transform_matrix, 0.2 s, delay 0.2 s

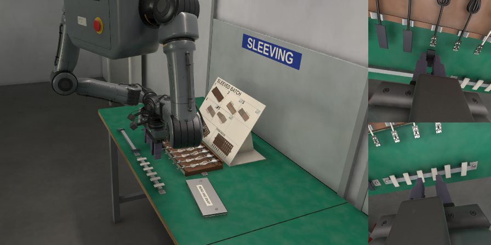R 146 -44 96, 0 0 -100, -35 -94 0, 26. L 272 155 41, 0 0 -100, -34 -94 0, 15. Base. Camera -681 -1003 809, 65 64 -41, 71 -70 4
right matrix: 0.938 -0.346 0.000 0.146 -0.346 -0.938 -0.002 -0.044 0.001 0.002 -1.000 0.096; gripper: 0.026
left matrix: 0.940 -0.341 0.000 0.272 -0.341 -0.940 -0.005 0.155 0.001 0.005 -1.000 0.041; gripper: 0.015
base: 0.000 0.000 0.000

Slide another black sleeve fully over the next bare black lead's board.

right matrix: 0.938 -0.346 0.000 0.146 -0.346 -0.938 -0.002 -0.044 0.000 0.002 -1.000 0.096
left matrix: 0.940 -0.341 0.000 0.278 -0.341 -0.940 -0.005 0.153 0.002 0.004 -1.000 0.041; gripper: 0.000
